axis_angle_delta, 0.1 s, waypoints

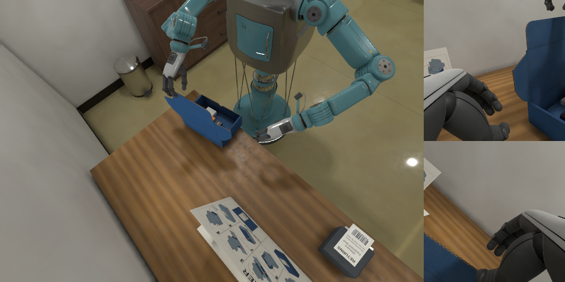R 604 -4 338, 20 15 -97, 98 3 21, 33, tips 15 23 124, 21 70 125, 4 71 125. L 493 298 177, 8 -61 -79, -95 19 -24, 22, tips 16 -31 122, 21 -66 124, 4 -70 124. Base. Camera 886 517 960, -27 -40 -88, -64 75 -14

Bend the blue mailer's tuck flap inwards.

right position: -0.1 -0.1 0.0; gripper: 3.3; thumb: 0.0 -0.1 0.0; index: 0.0 0.1 0.0; middle: 0.0 0.0 0.0
left position: 2.1 -0.9 0.2; rotation: -0.82 0.23 0.53 14.2; gripper: 3.3; thumb: -0.1 0.9 0.2; index: 0.1 -0.5 0.1; middle: 0.0 -0.1 0.1
base: 0.0 0.0 0.0
